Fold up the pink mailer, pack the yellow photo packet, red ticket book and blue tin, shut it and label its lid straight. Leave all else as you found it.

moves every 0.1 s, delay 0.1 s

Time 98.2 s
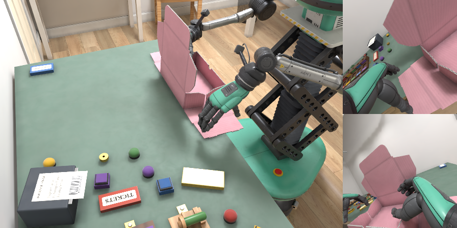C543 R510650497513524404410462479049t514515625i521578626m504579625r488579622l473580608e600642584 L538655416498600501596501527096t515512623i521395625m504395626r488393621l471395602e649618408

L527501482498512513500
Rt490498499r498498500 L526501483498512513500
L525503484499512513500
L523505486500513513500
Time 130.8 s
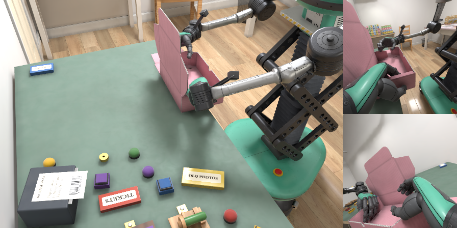C543 R509650497513523404410463478045t519518624i521578626m505578625r489580622l472582609e599642583 L532661448539586534539518410015t518467623i521438626m504436625r487436622l472429609e597601420

Lt497504501i499500500m500504500
Lm500502500
L503509499t501485496i499509497m500503498r501502500l500501500
Lt503470488i499518494m500508497r501503499l500502500
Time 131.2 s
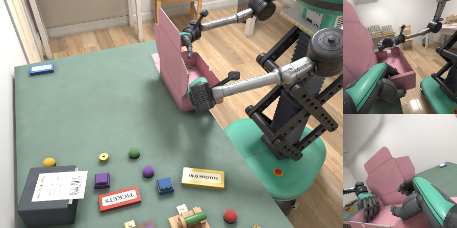C543 R509650497513523404410463478045t519518624i521578626m505578625r489580622l472582609e599642583 L532661448538586534540518410014t515467624i521439625m504438625r487435621l472429609e597601419

Lt505462480i499523490m500511495r501505499l500503500
Lt505465481i499523490r500505499l501503500
Lt505464480m501511495r500504499
Lt505465481r500504499l501502500
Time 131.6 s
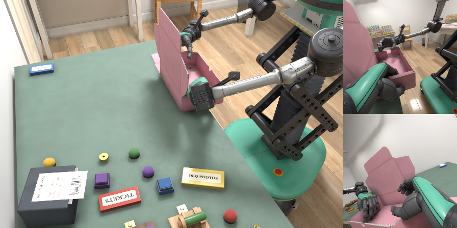C543 R509650497514523404410463478045t519518624i521578626m505578625r489580622l472582609e599642583 L532661448537587533539518410004t516463623i527445624m504444623r488440620l472432609e597601419

Lm500505498l500502500
Lt504465480i491518491m500504499r500502500l501502500
Li491519490l501502500
hold
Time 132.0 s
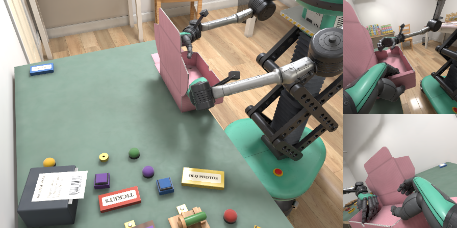C543 R509650497513523404410463478045t519518624i521578626m505578625r489580622l472582609e599642583 L532661448538587532538517409004t516462622i519444624m504443624r488442620l473434609e597601419

Lt505466481i501518492r500503499
hold
Lt505467482l501501500
L503509500502498493500t503474488i496516493m500503499r500501500
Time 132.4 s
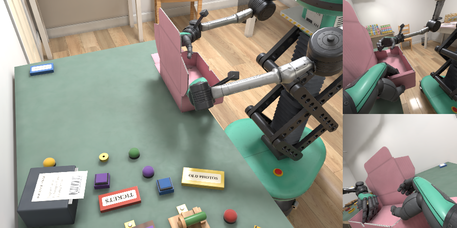C543 R509650497513523404410463478045t519518624i521578626m505578625r489580622l472582609e599642583 L532661448538587532538517409004t517462622i524444625m505443624r488443620l473435609e597601419

L503510500503498492500t501481492i496512495m500500499l501500500
L503512500503499491500t500485495i497508497r500500501l499500500
L503514500503499491500t500489496i500506498
L503515500503498490500t500491497i500505498m500499500
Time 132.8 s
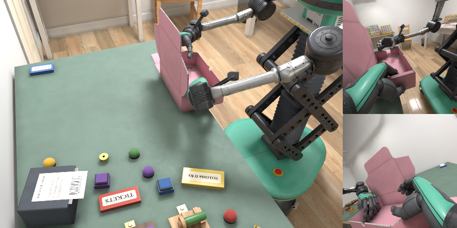C543 R509650498514523404410463478044t518519624i521578626m505578625r488581622l472582609e599642583 L532661448539586533538518409006t516464623i521444625m505443623r488443621l472435609e595601421

L504516499t500492498i500504499
L504516500t500493498i499503499m500499501l501501500
Lt499494498
Lm500499501
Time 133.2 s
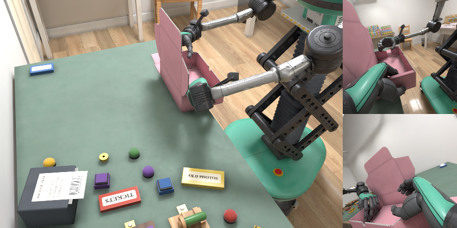C543 R510650498514523404410463478044t518519624i521578626m505578625r488581622l472582609e599642583 L531661448538586533538518409007t517465623i521444625m505441624r488443621l473436609e595601422

Lt498494498i500502499
Lt498495499
hold
hold
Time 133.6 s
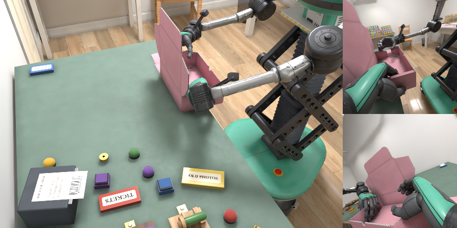C543 R510650498514523404410463478044t518519624i521578626m505578625r488581622l472582609e599642583 L531662448538586533538518410008t517465623i521444624m505441625r488443621l473436609e595601421

L505515499
hold
R498506497500502499500 Lt499490497i500503499m500501500r500501500
R499506494500505499500 Lt499491497
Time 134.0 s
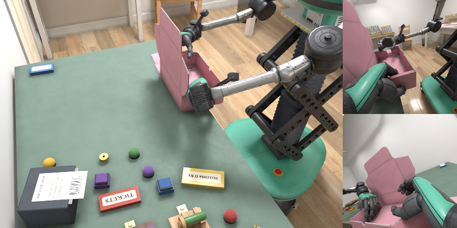C543 R509650498513524404410463479044t518519624i521578626m505578625r488581622l472582609e599642583 L531662448538586534538518410008t517465624i521444624m505441625r488443621l473436609e595601421

R499506492499506500500 Lt500496499i500501500
R499506491499507500500e510502495 Lt500501500i499500500m500499500r500499500
R499506491500507499500e508501499 Lt500501500i500499500m500498500r500498500l500499500
R500506491500506499500e508501499 Lt499500500i500500499m500499500r500499500l500499500
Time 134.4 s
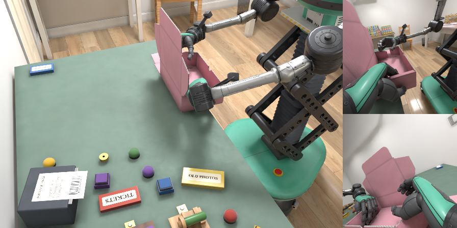C543 R510650495504523403408462487044t517519624i521578626m505578625r488580622l472582609e602642583 L531662448537587534538518410010t518467624i520444625m505441625r488443621l473436609e595601421

R499500493500505499500e506500500 L504509499500498491500t499500500i500499500m500499500r500499500
R498493495e501499505 L503501500496498494500m500499500r500499500l500499500
R496486504t499498500e498497512 L501494501494498497500t499506500i500491501m500493500r500491500l500494500
R497482516499500500500e498495518 L499489503494499501500m500494501r500493500l499497500
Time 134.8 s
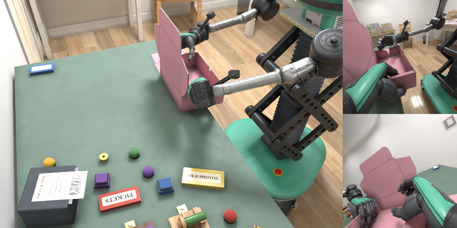C543 R509648494500524403407463491046t515517624i521578626m505578625r487579622l472581609e603642585 L531661448536589529540513409014t517469624i521441625m505438625r488440621l473433609e600600416

R498484530501498502500t500495500i500504500m499504500r500503500l500503500 L498488504493499504500t499506500i500492500m500494500r500492500l499494500
R498490537504496504500t500498500i500501500m499501500r501500500l500499500 L498492504493499505500t499502500i500497500m500498500r500497500l499499500
R498497537508494506500t500494500i500505500m500505500r500505500l500503500 L497497503493499504500t499506500i500494500m500494500r500493500l500494500
R499502532511492508500t500499500i500501500m500501500r500501500l500502500 L495501502494499504500t499503501i500496501m500497501r500497500l500498500
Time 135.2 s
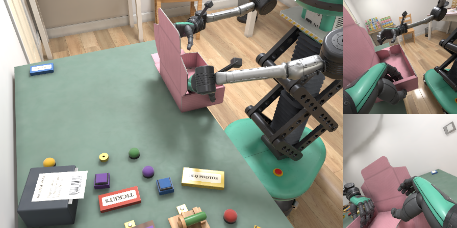C543 R508643508504529404410459484052t515513624i521580626m504581625r488581622l472582609e602639595 L530658449530593520541506409028t516475624i521432625m505432625r488431621l472428609e602597412

R500505529513490509500t500494500i500506500m500506500r500506500l500506500 L494502502493499505500t499507500i500493500m500494500r500493500l500494500
R500505529514489510500t500499500i500501500m500501500r500501500l501502500 L495502502493500505500t500502500i500498500m500498500r500498500l500499500
R501505529514489510500t500494500i500505500m500505500r500505500l500505500 L496501503493500505500t500506500i500494500m500494500r500494500l500494500
R501505529514490510500t500499500i500501500m500501500r500501500l500502500 L496502502493499505500t500502500i500499500m500498500r500499500l500496500
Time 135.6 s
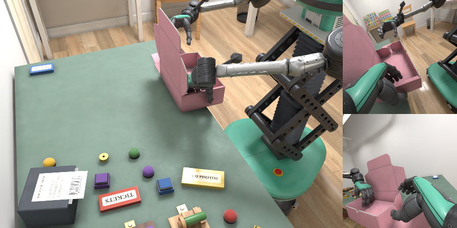C543 R509645520512548413420453464060t515509624i521585626m504585625r488585622l473588609e598634604 L527659450524597511541500409039t515480624i521426625m504426625r488426621l473423609e603595411

R500505529514490510500t500494500i500506500m500506500r500506500l500504499e488484521 L495502502493499505500t500507500i500494500m500494500r500494500l500494500
R500504529514490510500t500498500i500501500m500501500r500501500l500499500 L495503502493500505500t500501500i500499500m500498500r500499500l500495500
R501505528512491511500t500494500i500506500m500506500r500506500l500504499 L495503502493500505500t500506500i500494500m500495500r500494500l500495500
R503509528510493512500t500496500i500502500m500501500r500501500l500501500 L495503502493499505500t500501500i500499500m500499500r500499500l500496500
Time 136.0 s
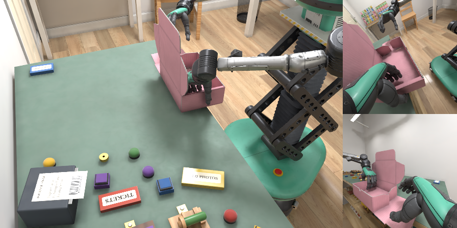C543 R509648532514565425433450444070t515504624i521589626m504589625r488590622l472591608e595628612 L525660450517598501542493410049t515485624i521422625m504421625r487421621l472415609e603594410

R506514527506496515500t500494500i500506500m500506500r500506500l500505498 L495503502493499505500t500506500i500494500m500494500r500494500l500497500
R508517527503498517500m500502500r500502500l500502499 L496504502494500504500t500510500i500490500m500490500r500490500l501496499
R510521526500499518500t500494500i500506500m500507500r500507500l500506497 L497504501495500503500t500515500i500485500m500485500r500485500l500492498
R510522526498500519500i500505500m500503500r500503500l500504498 L498505501i500488500m500488500r500488500
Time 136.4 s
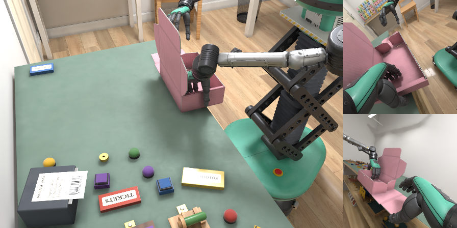C543 R511654543501571429448440439083t515498624i521596626m504594626r488595622l473593608e602629611 L523661450512599492544488411071t515496624i521410626m504410625r487410622l473409608e603593410

R510523525498500520500t500495500i500505500m500507500r500507500l500507497 L500507501499500501500l500495498
R509523525498500520500m500503500r500503500l499506498 L501508500l500497499
R508525523498500518500t500495499i500505499m500507500r500507500l499507497 L502509499
R506528520498500517500t500495499i500505499m500507500r500506500l499507496 L502511499
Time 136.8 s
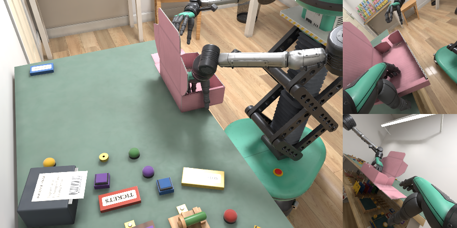C543 R514663553482565427467426442095t515492624i521602625m504601626r487602622l472599605e609634605 L523663451510599492544489411083t515502624i521404625m505405624r487403622l473403606e603593410

R502533513499500513500 L502513499m499497501
R498540507499500509500 L503513499
R494548499500499505500l500501500 L503513498m499495502
R492553494 Lm499494502
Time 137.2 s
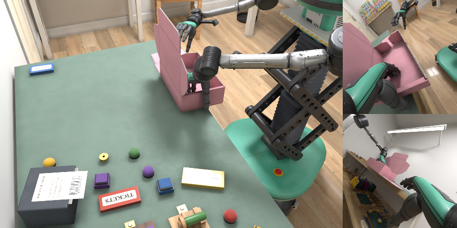C543 R514679557472560425478420444096t515488623i521606624m504607626r487606622l472605602e604638598 L523663451508599494544491411083t515503624i520404625m504407624r487403622l473403606e604594409

R493540493 Lm499494503
R496520497 Li501500500m499493503
Lm499492503
Lm499491503
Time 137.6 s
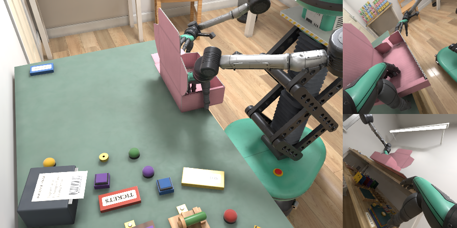C543 R513689556472560425479420443096t515488623i521606624m504607626r487606622l472604602e597639594 L522663451508600494544491411082t515503624i521404625m504407624r487403622l473403606e604594409

hold
Lm499490503
Lm499489503
hold
L502514498m499488502
Lm499487501
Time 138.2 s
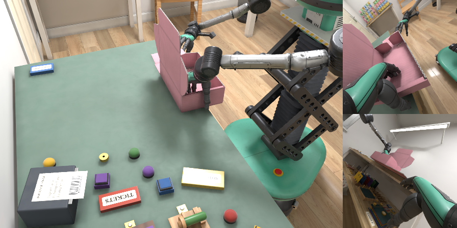C543 R513689556472561426479421443096t515488623i521606624m504607626r487606622l472604602e597639594 L523663451507600494544492411083t515503624i521404625m504406625r487403622l473403606e604594409

hold
Lm499486501
Lm499486501
Lm499485501
Lm499485500
Lm498484500
hold
Lm498484500
Lm498484500
Lm498483500
hold
hold
Lm498483500
Lm498482500
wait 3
R496501488e500500499
R494499477 Lm498481500
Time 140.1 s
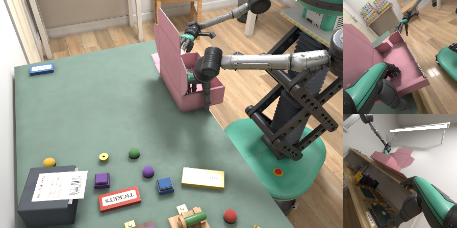C543 R513689556472561426479421443096t515488623i521606624m504607626r487606622l472604602e597639594 L523663450507600494544492411083t515503624i521404625m504405625r487403622l473403606e604594409

R494494474
R494488480
R496477489
R497468496 Lm498481499
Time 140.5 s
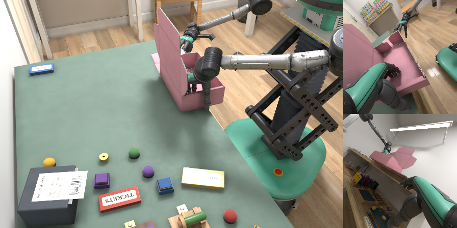C543 R511685546473561426479421443096t515488623i521606624m504607626r487606622l472604602e600639592 L523663450507600494544492411084t515503624i521404625m504405625r487403622l473403606e604594409

R499462496501499499500
R499461491502497499500t500501501i500499501m501498500r500499500l500499501
R499461487503496499500e506493516
R499462484504495498500t500503501i500497501m500497499r500497500l500498501
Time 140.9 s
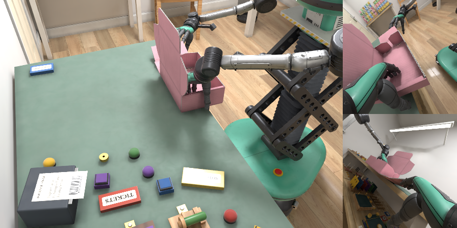C543 R511670544475563426479422440096t515488623i521606624m504604626r487606622l472604603e605637598 L523663450507600494544492411084t515503624i521404625m504404625r487403622l473403606e604594409

R499464480506494498500 Lm498481499
R499467476507492498500t500503501i500498500m500499499l500499501
R498469472508491498500t500504501i499500500m500499500r500498500
R498471469509490498500t500503500i500502499m500497500l500499501
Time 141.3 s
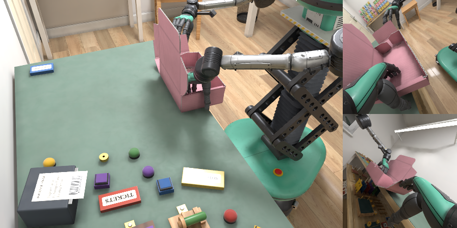C543 R512656536483570431483429432092t515492624i521596626m504602625r488603622l472600604e600634604 L523663450507600494544491411084t515503624i521404625m504404625r487403622l473403606e604594409

R498475466510490498500t500503501i501502500r500496500
R498480463511490498500t500511502i501497500m500496500r500495500l500497502
R498485460511490499500t501525502i500488501m500492501
R498488460512490499500t501529501i500486501m500492501r500495500l500497501
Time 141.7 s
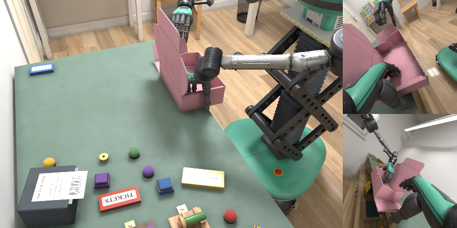C543 R513646522495580441492440420082t516499626i521594627m504598625r488598622l472597606e586630605 L523663450507600494544492411084t515503624i521404625m504404625r487403622l473403606e604594409

R497494465513489500500t501534497i500484500m500491500
R495498471513488500500
R494502475514488501500t501515496i500488498m500490499r500497500l500498501
R494505476514488501500t499488499i500497499m500486500r500482500l500485503
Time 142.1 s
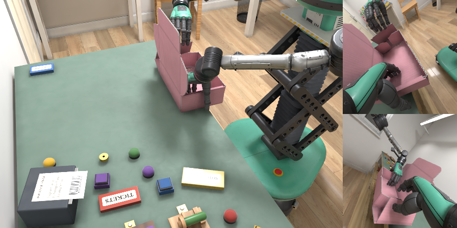C543 R513644509503590456506456410034t516532625i521576627m504587625r488594622l472595607e570626599 L523663450507600494544491411084t515503624i521404625m504404625r487403622l473403606e604594409

R494509478514489502500t498476499i500505499m500494500r500487500l500489502
R493513480514490502500t498481499i500502499m500494500r500487499l500489501
R493517482514491503500t499484498i500505499m500503500r500500499l500499500 Lm498482500
R492519485513491503500t500496500i500499500m499500500r500498500l500498500
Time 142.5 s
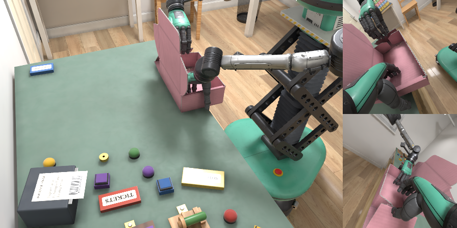C543 R511648502505597476521476405050t515512623i521576625m504577625r488577622l472581609e559622588 L523663450507600494544492411084t515503624i521404625m504404625r487403622l473403606e604594409

R493521489512491503500t500508501i500497500m500499500r500494500l500494500
R493521492511492503500t500514501i500495500l500493500
R495515496507495502500t500512500
Rt499509500m500499500r500505500l500504500
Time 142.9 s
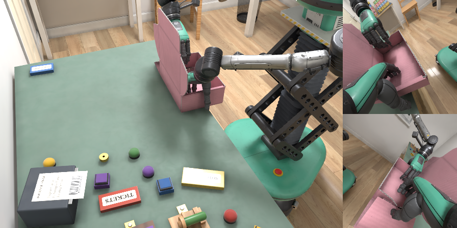C543 R509656498503600494533493406044t516516624i521573625m504576625r488572622l472575609e554620580 L523663450507600494544492411084t515503624i521404625m504404625r487403622l473403606e604594409

Rt498499500i500504500m500501500
R498502499499500500500
hold
Rt499498500
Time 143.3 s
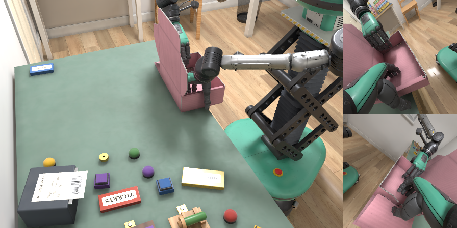C543 R509657498502600494533494406045t515517624i521577625m504577625r488578622l472579609e554620581 L523663450507600494544492411084t515503624i521404625m504404625r487403622l473403606e604594409

Rt499497500i500502500m500502500r500502500l500502500
R498500503495501498500t499496500i500503500m500503500r500503500l500503500
R498498507490502497500r500502500 Lm498482500
R498496510487502496500t499494500i500504500m500504500r500504500l501504500
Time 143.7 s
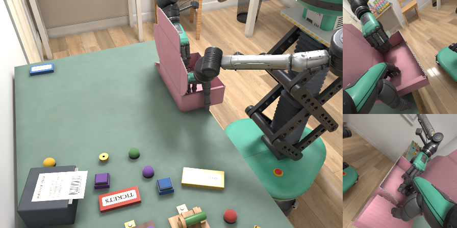C543 R509656499503599490532489406050t515514624i521579625m504579625r488580622l472582610e556621583 L523663450507600494544492411084t515503624i521404625m504404625r487403622l473403606e604594409

R498496510486502495500t500496500i500502500m500502500r500502500l501502500
R499497510486503495500t500493500i500505500m500505500r500505500l501503500
R498498511487503495500t501496500i500502500m500502500r500502500l500502500
R497499513487504495500t501492500i500506500m500506500r500506500l500506499
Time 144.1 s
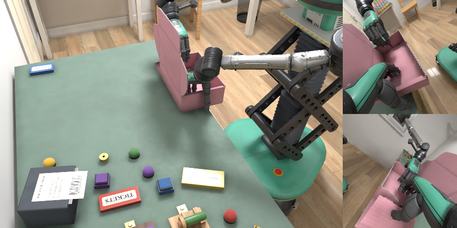C543 R510654502508595471528470409061t514508624i521583625m504583625r488584622l473586610e561624587 L523663450507600494544492411084t515503624i521404625m504404625r487403622l473403606e604594409

R496500514486504496500t501495500i500503500m500503500r500503500l500503500
R497502514486505496500t501492499i500506500m500506500r500506500l500503499
R496502514486505496500t502495500i500503500m500503500r500503500l500502499
R496502515486505496500t502493500i500506500m500506500r500506500l500506498
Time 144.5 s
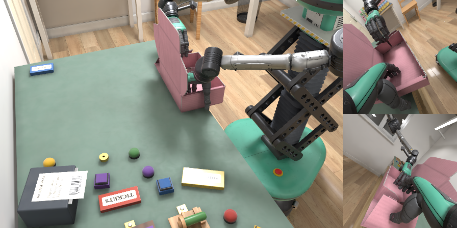C543 R509653507510588453521452415074t514500624i521589625m504589625r487590622l473589609e567627591 L523663450507600494544492411084t515503624i521404625m504404625r487403622l473403606e604594409

R496502515486505497500t501496500i500503500m500503500r500503500l499506498
R496503514486506497500t501494499i500506500m500506500r500506500l499507497
R497504514486506497500t501497500i500504500r500504500l499505498
R498507513487506497500t501495500i500506500m500506500r500506500l500506497
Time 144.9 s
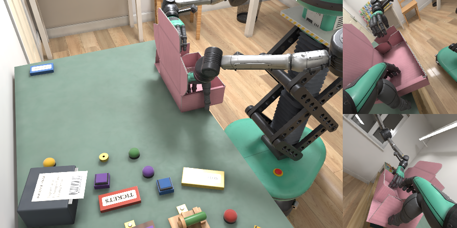C543 R508652512509576436512435425088t516492623i521595625m504595625r487596622l473594607e574631593 L523663450507600494544492411084t515503624i521404625m504404625r487403622l473403606e604594409

R498509513487506498500t500502501i500502500m500503500r500503500l500504498
R498510513487507498500t499500500i500504500m500506500r500506500l500506497e515508500
R498511512487507498500t499501500i500503500m500504500r500504500l499505498
R499511509489506499500t499496499i500506499m500506500r500506500l499507496
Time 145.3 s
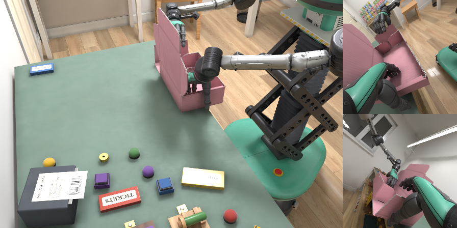C543 R508655517505563422504422437094t515492624i521601625m504601625r487602622l473599605e580634592 L523663450507600494544492411084t515503624i521404625m504404625r487403622l473403606e604594409

R500512505491505499500
R500514500494505499500m500503500
R501514496496504499500
R500510496l500499501
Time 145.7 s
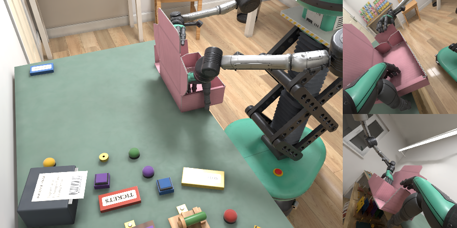C543 R509659518499553415499415447096t515488623i521606624m504606625r487607622l472605602e584637589 L523663450507600494544492411084t515503624i521404625m504404625r487403622l473403606e604594409

Lm499482500
R497502499500500500500l501500500
Rl500501500
R498501500
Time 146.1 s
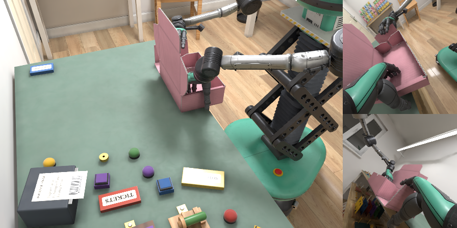C543 R509660518498552415499415448096t515487623i521606624m504606625r487607622l472604603e584637588 L523663450507600494544492411084t515503624i521404625m504404625r487403622l473403606e604594409

R499501499
R501501491 Lm498482500
R503500482501499500500
R504494481501498500500
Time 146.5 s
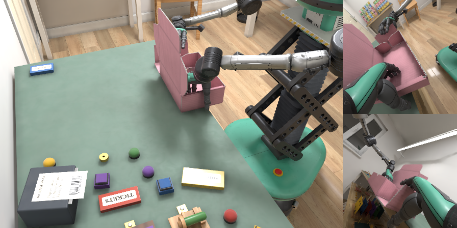C543 R510660515498552415499415448096t515487623i521606624m504606625r487607622l472605602e585638587 L523663450507600494544492411084t515503624i521404625m504404625r487403622l473403606e604594409

R503487485501497500500
R501482491500497499500
R500478493500496499500t501502501i500498501m500498500r500498500l500499501
R500478491501494500500t501507502m500499500r500494500l500496503
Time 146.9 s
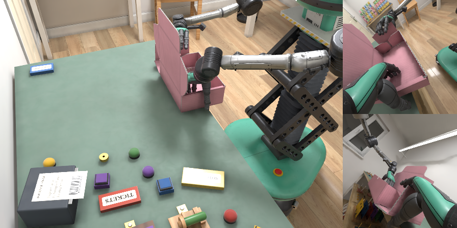C543 R512655510501553415501415447096t514485622i521606624m504606625r487607622l472605602e584638588 L523663450507600494544492411084t515503624i521404625m504405625r487403622l473403606e604594409

R501480488502492500500t501510503i500497501m500498500
R502487488502492500500
R501493488503493500500t500510503i500495501m500496500r500496500l501497502
R501497489504494500500i500496501
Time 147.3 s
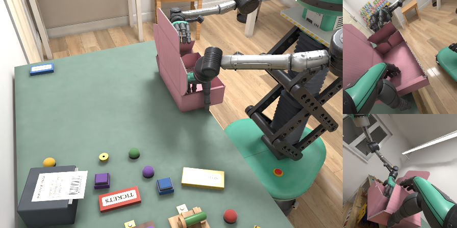C543 R514648506510556417507417445096t515491624i521602625m504604625r487601622l472600604e580636587 L523663450507600494544492411084t515503624i521404625m504404625r487403622l473403606e604594409

R501499490505494500500t500507502m500497500r500497500
R501501490505494501500i500499500r500498500l500499501
R500503491505495501500t500506501i500499500m500499500
R500504491505495501500i500499500m500499500e489494500 Lm498481499
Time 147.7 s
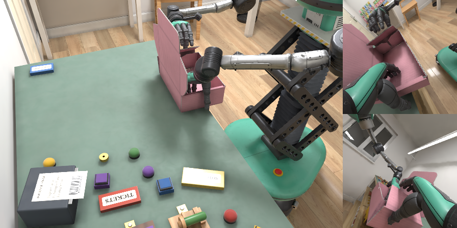C543 R515647503516561423513421440089t515495625i521598626m504600625r487597622l473597606e575634586 L523663450507600494544492411084t515503624i521404625m504404625r487403622l473403606e604594409

R500504492506495501500
R500504492506495501500t500504500i500499500m500498500r500499500l500499500
R499505494506496501500i500499500
R498506496506497501500i500499500r500498500l500499501
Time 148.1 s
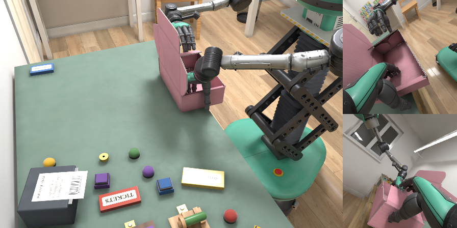C543 R516648500520568429518427434084t516499626i521597626m504599625r487596622l472596606e571632586 L523663450507600494544492411084t515503624i521404625m504404625r487403622l473403606e604594409

R497506497507498502500t499503500i500498500m500498500r500498500l500499501
R497507498508499502500t499503500r500498500
R497506498507499502500t499503500i500498500m500498500r500498500
R496506498507499502500t500503500r500498500l500498501
